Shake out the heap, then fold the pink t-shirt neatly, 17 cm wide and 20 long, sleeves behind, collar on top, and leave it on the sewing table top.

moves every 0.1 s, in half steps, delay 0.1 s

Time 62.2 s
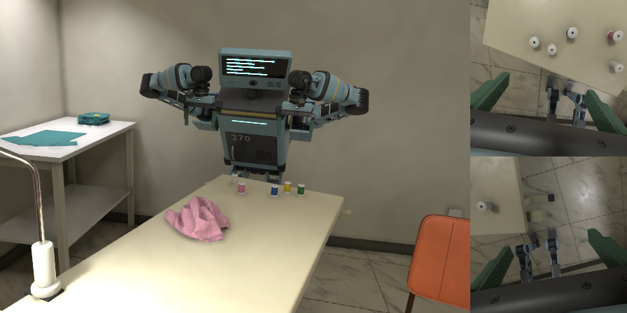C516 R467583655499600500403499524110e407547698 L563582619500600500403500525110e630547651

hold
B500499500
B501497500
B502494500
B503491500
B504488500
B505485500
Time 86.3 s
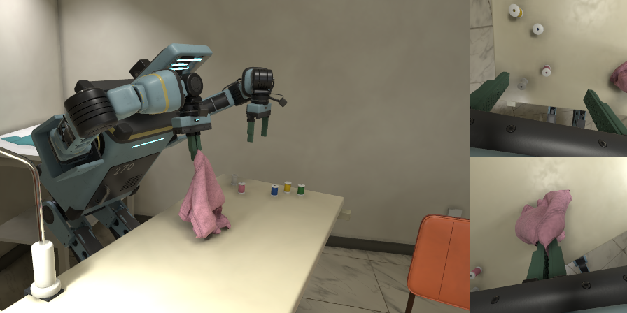C516 R479579525518597485431502428003e420540476 L526582599500600500453500412110e511547672

R531432483491490487500
R528432481493488487500
R523444486493490491500e493478511
R513470493
hold
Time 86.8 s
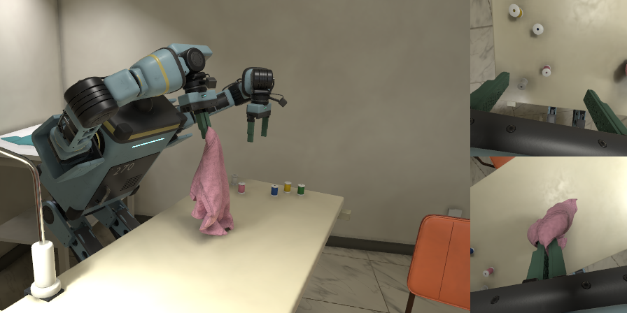C516 R486562520529594480438503422003e419535479 L526582599500600500453500412110e511547672

R500500500500500498500
hold
hold
R500500500
hold
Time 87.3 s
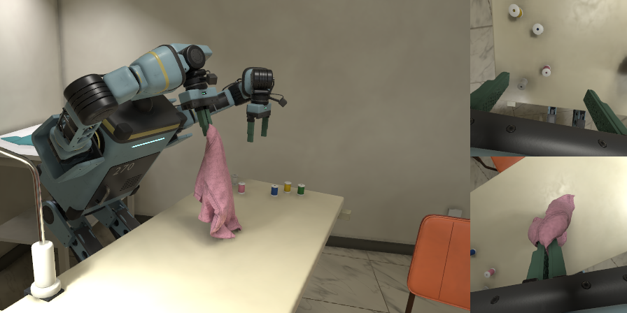C516 R486562520530593480438503422003e418535479 L526582599500600500453500412110e511547672

hold
hold
hold
hold
hold
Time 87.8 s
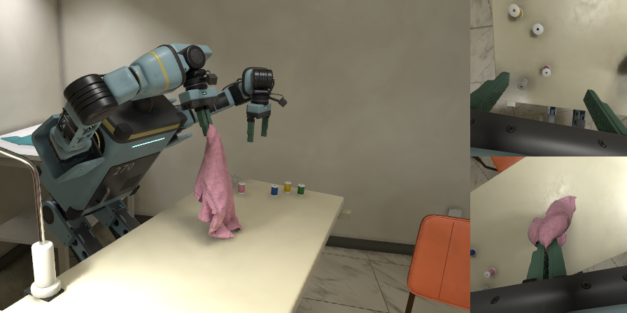C516 R486562520530593480438503422003e418535479 L526582599500600500453500412110e511547672

hold
hold
hold
hold
hold
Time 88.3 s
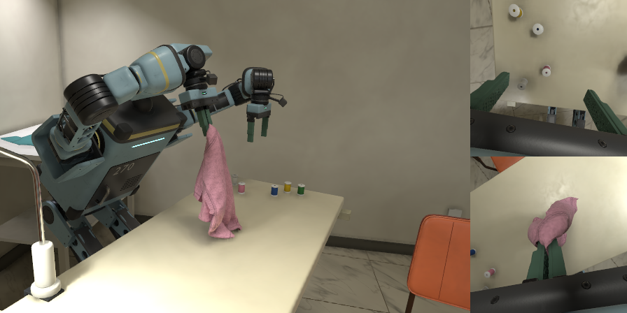C516 R486562520530593480438503422003e418535479 L526582599500600500453500412110e511547672

hold
hold
hold
hold
hold
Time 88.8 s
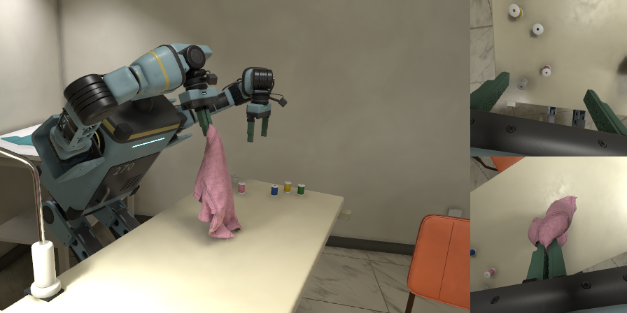C516 R486562520530593480438503422003e418535479 L526582599500600500453500412110e511547672

hold
hold
R503494488
R504490474500498502500
R502486458
R501484448498500502500
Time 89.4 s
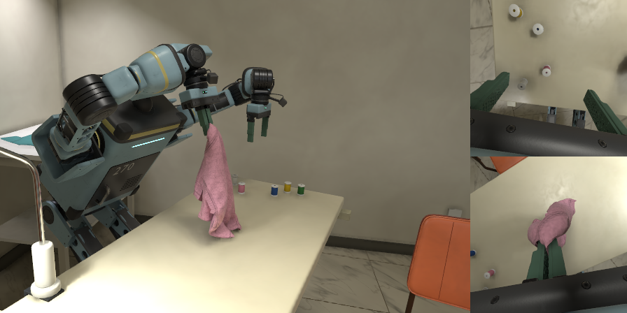C516 R486561518529594480438503421003e418535478 L526582599500600500453500412110e511547672

R499484442
R496486438498500502500
R492490436498498502500
R490494437
R486498435e468508479
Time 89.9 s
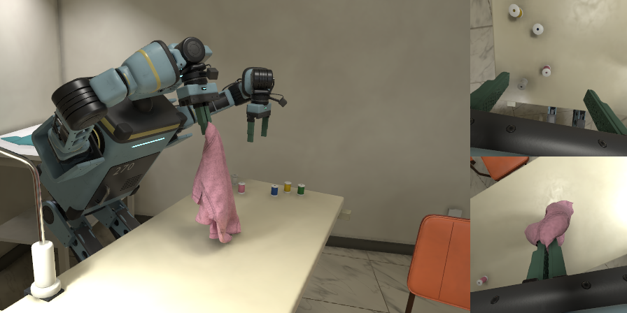C516 R486557502528594480439501421003e413538473 L526582599500600500453500412110e511547672

R480500432
R472504430498500500500
R470510434
R478512452500500502500
R486516473
